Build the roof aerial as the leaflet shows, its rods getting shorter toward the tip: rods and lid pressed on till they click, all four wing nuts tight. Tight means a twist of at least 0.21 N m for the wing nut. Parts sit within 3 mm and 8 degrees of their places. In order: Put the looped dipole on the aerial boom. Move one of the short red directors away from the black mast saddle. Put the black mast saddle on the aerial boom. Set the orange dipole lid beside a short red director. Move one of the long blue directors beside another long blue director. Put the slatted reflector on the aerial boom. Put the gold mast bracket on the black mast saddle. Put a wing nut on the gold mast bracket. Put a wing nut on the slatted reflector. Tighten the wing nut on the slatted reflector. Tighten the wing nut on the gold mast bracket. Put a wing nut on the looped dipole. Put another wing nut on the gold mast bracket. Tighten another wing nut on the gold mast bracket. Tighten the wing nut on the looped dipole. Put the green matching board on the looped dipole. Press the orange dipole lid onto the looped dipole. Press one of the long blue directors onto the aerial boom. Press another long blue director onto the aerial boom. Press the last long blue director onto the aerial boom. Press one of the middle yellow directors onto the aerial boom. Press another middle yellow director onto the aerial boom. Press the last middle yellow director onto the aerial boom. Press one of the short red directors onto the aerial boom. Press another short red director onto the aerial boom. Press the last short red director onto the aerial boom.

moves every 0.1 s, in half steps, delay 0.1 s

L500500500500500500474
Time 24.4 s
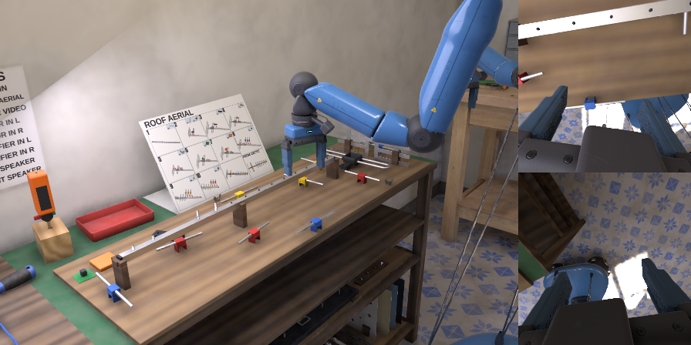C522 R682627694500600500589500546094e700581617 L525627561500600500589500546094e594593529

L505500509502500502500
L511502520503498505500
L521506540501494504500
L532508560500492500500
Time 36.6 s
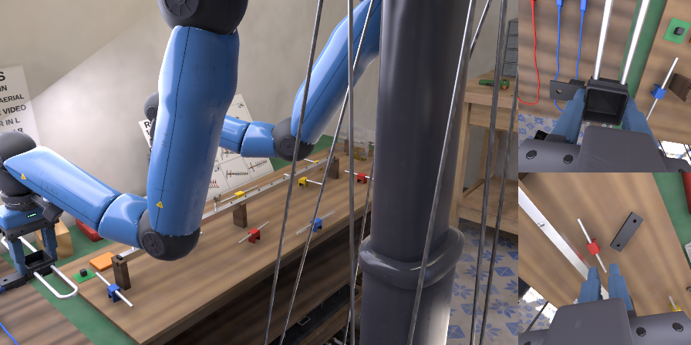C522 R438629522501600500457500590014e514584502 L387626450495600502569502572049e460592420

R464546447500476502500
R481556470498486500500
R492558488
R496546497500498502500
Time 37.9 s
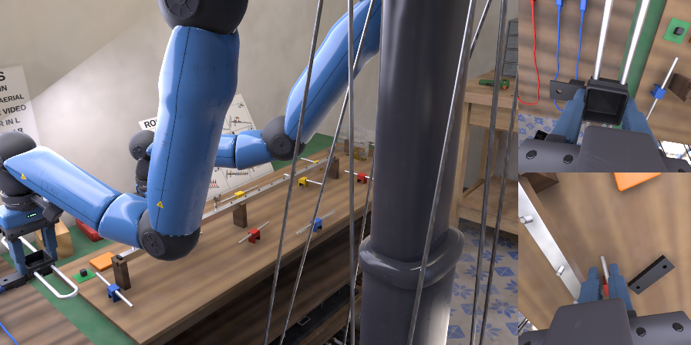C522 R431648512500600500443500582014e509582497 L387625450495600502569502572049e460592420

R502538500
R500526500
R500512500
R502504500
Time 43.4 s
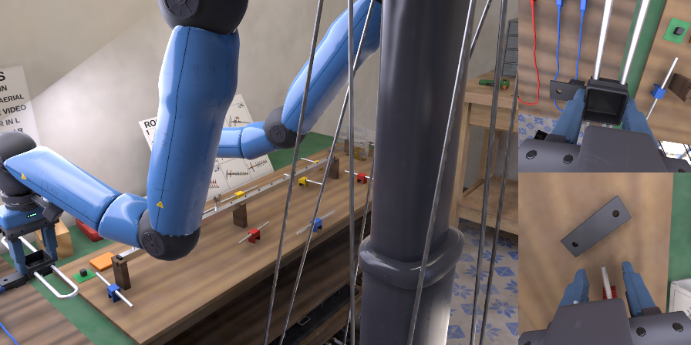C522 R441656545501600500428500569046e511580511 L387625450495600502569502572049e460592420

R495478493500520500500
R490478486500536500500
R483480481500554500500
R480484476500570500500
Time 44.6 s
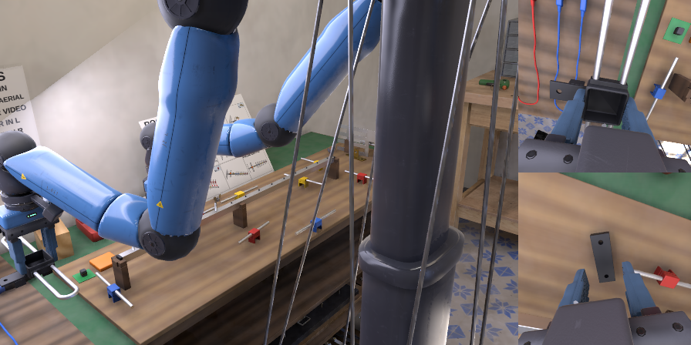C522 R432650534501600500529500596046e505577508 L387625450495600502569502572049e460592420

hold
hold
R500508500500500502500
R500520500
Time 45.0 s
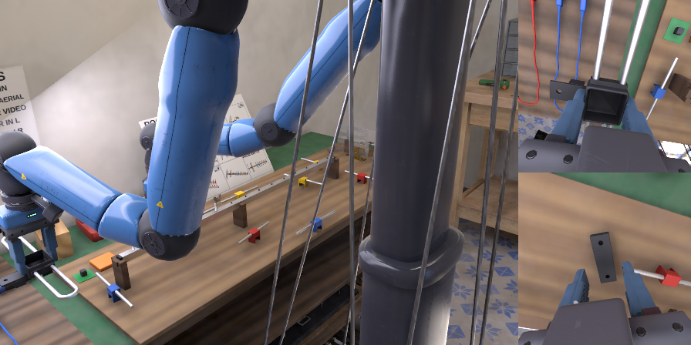C522 R432650534501600500531500595046e505577508 L387625450495600502569502572049e460592420

R500536502
R500544502
R500538500
R500526500
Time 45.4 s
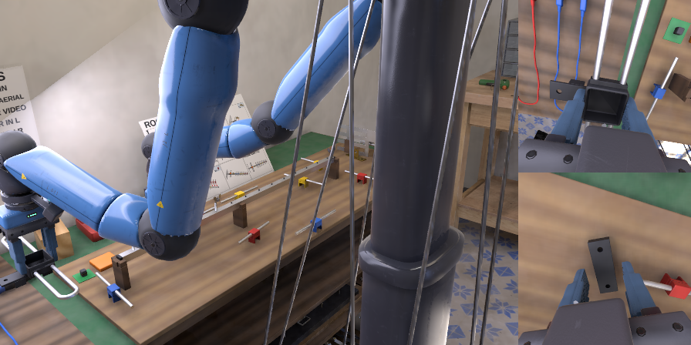C522 R432657535500600500531500595046e504576508 L387625450495600502569502572049e460592420

R500512500
hold
R502498498500502500500
hold
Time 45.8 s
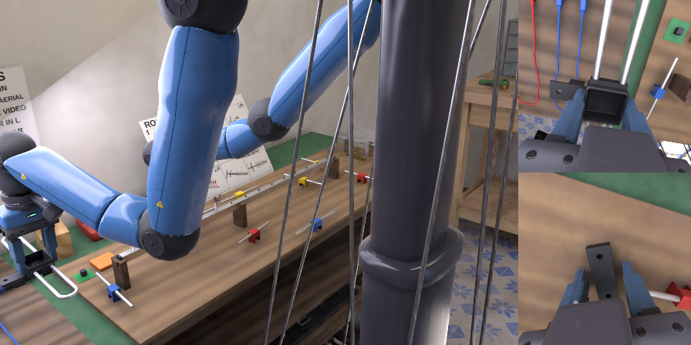C522 R431661535500600500531500595046e502575509 L387626450495600502569502572049e460592420

R500500500
hold
hold
R500500500500500500460
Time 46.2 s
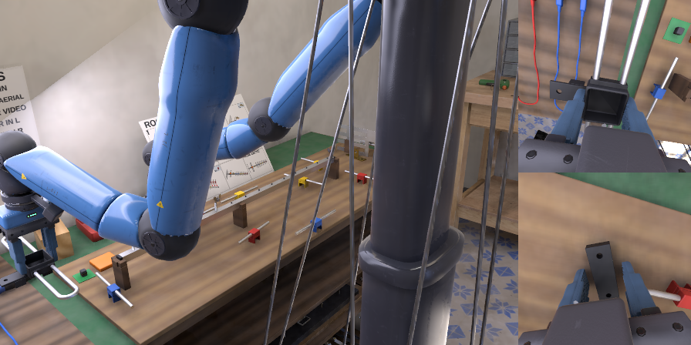C522 R432661535500600500532500595046e502575509 L387625450495600502569502572049e460592420

R502498500500500500460
R502498500500500500460
R502500500500500500460
R500500500
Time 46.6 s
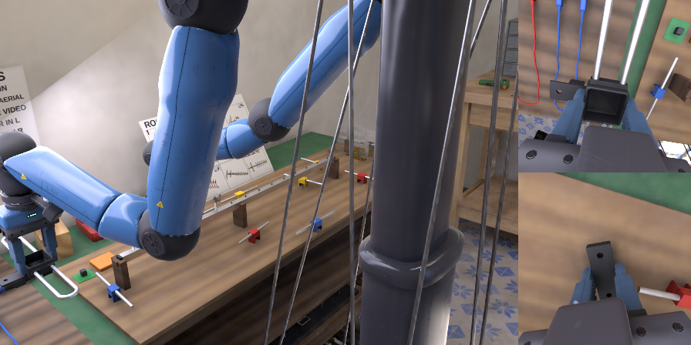C522 R432661535500600500532500595027e502575509 L387625450495600502569502572049e460592420

hold
R500498500 L502498502
R500490500 L510498512502500502500
R500478500 L522498524
R500458500 L541496544504500503500
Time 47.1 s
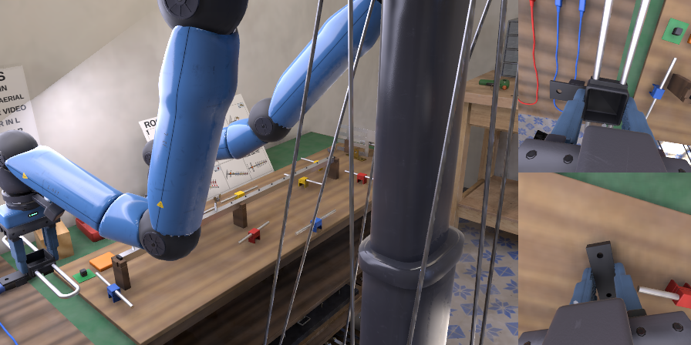C522 R432660535500600500532500595027e503575509 L388625451495600502569502572049e461593420

R500434500 L558494563506500503500
R502410500 L576492580506500503500
R508394501 L585492594506500501500
R525402506 L591494599507500497500
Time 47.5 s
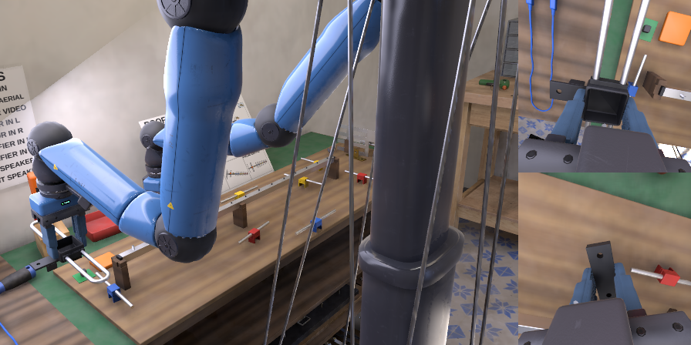C522 R431646535500600500532500595027e506578507 L400624464492600505569502573049e467594421

R543420511 L591494599507502497500
R570446520500500498500 L591492597505502497500
R593470526 L591492597503500494500
R612488532502500498500 L587496596
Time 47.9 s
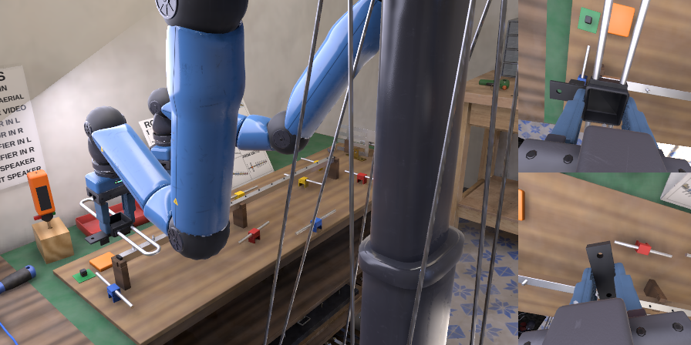C522 R441628537499600500531500595027e514583507 L420623486493599508569499572049e472594424

R622500535 L582500589501500496500
R625506538504500503500 L567512572497500495500
R625506538505500505500 L549528555491500492500
R624504536508500503500 L528538535489500492500
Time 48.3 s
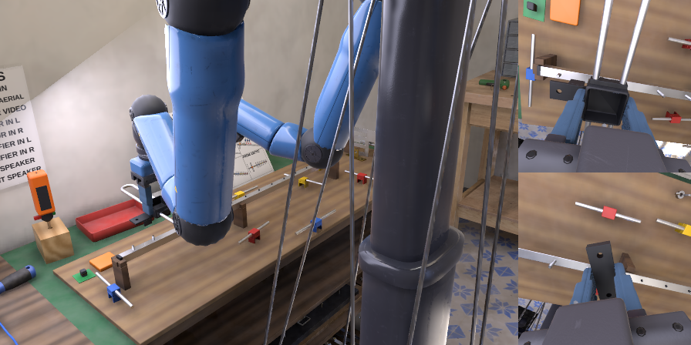C522 R467627545498600502531499595027e533591504 L437624505496600507569498572049e472593432

R624504536506500501500 L511540516491500494500
R626506536 L503534505
R628506536503500496500 L500522502
R628504536503500494500 L500510500500500500500
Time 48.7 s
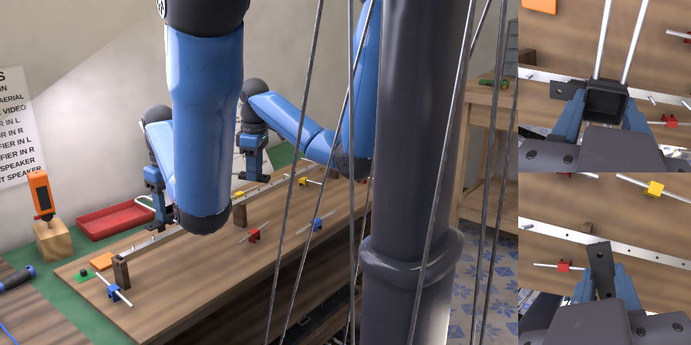C522 R494627553495600505531496595027e550595496 L441633510500600500569500573049e471591437

R628504536
R626504536501500496500
R626506536
R622508533497500495500
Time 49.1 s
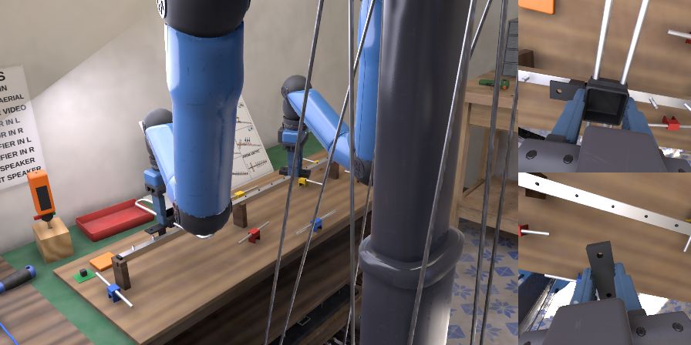C522 R522628560497600506531495595027e557596489 L441634510500600500569499573049e471591437

R613510530495500495500
R593512526
R570516520496500497500
R542516513494500497500
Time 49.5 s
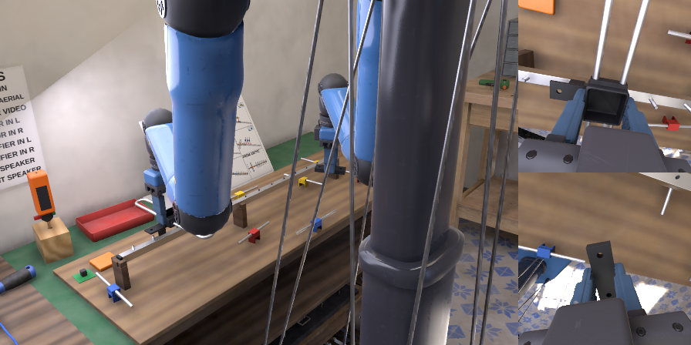C522 R545630567499600503531497595027e557596489 L441634510500600500569500573049e471591437

R521512508
R508508503498500500500
R502502500
hold
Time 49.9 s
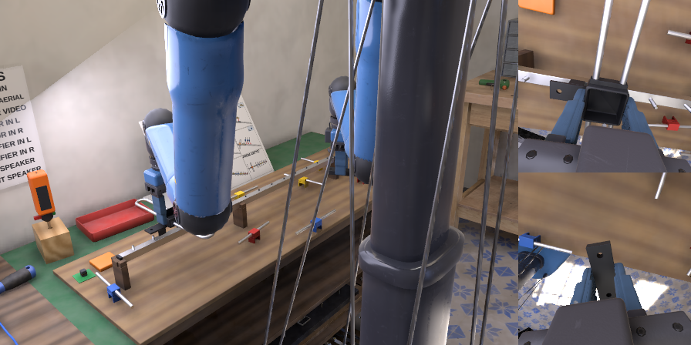C522 R552633569500600500531500595027e557596492 L441634510500600500569500573049e471591437

hold
hold
L502502498
L503504496498500500500
L503506496
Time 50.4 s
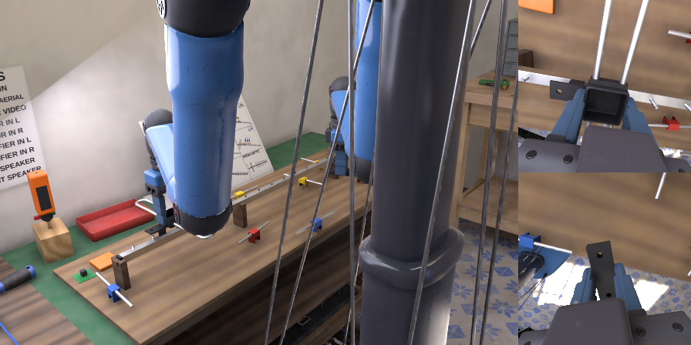C522 R552633569500600500531500595027e557596492 L442635510500600500569500573049e471591437

L500508500
L500510500
L500510500
L500512498
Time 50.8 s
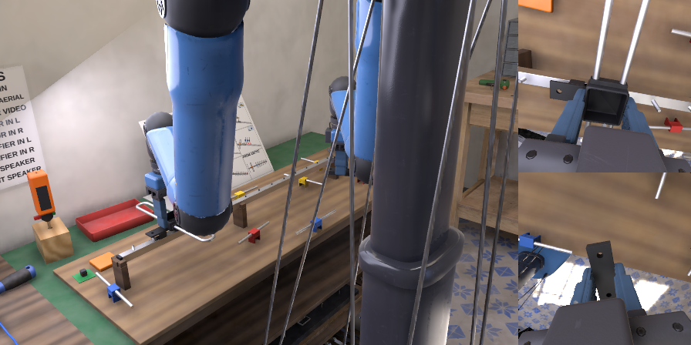C522 R552633569500600500531500595027e557596492 L442637509500600500569500573049e471591437

L500512498
L500510500
L500510500
L500508500
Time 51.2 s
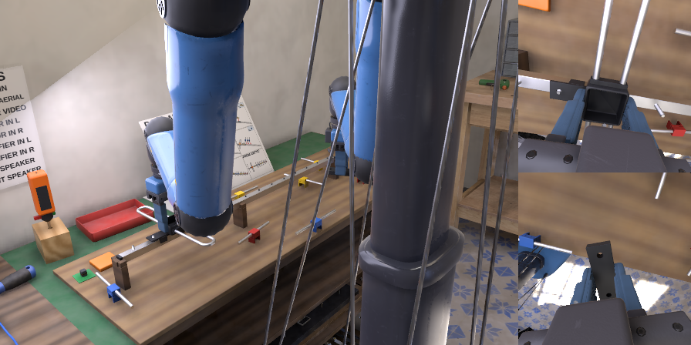C522 R552633569500600500531500595027e557596492 L442639509500600500569500573049e472591436

L500506498
hold
hold
R500500500 L500500500500500500500
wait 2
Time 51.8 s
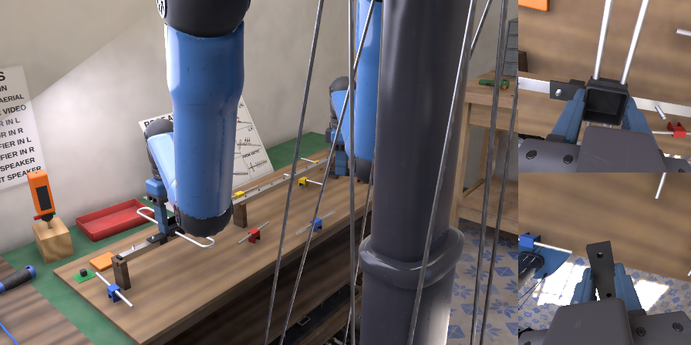C522 R552633569500600500531500595027e557596492 L442640509500600500569500573049e472592436

hold
L500500500500500500525
hold
hold
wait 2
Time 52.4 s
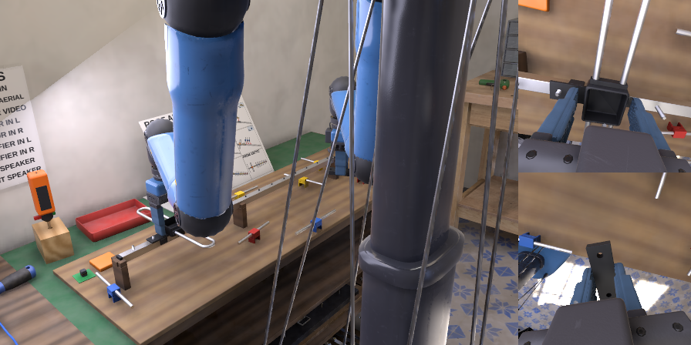C522 R552633569500600500531500595027e557596492 L442640509500600500569500573074e472592436

hold
L500496500
L500488498
L500474498
L500454500504502503500
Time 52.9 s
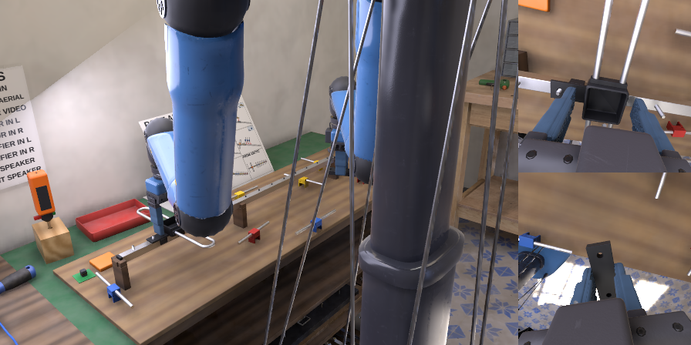C522 R552633569500600500531500595027e557596492 L442639509500600500569500573074e472592436

L495436503507506505500
L486428502509514506500
L472434499511526506500
L456454498509544508500
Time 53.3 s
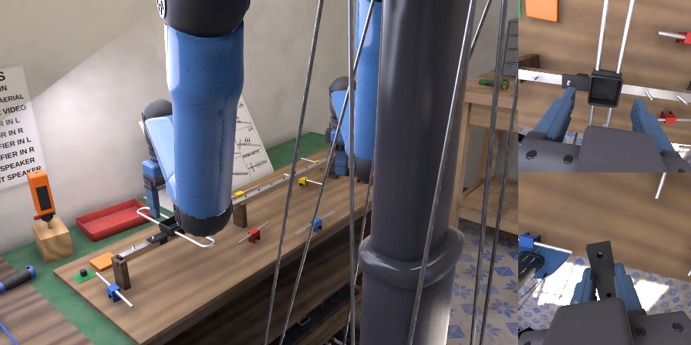C522 R552633569500600500531500595027e557596492 L440626510497600505573498569074e471591436

L440476498503560509500
L426496495493574507500
L418510492485584504500
L414516491484590499500
